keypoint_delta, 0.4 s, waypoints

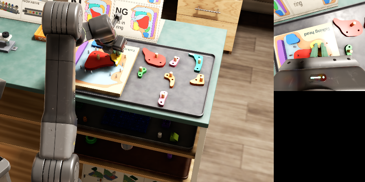R -55 1110 1398, 21 86 46, 91 -1 -40, 11. Base. Camera 1168, 2 69 72, 100 -2 0

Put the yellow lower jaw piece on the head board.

R500500500486500507515500494 B500500500
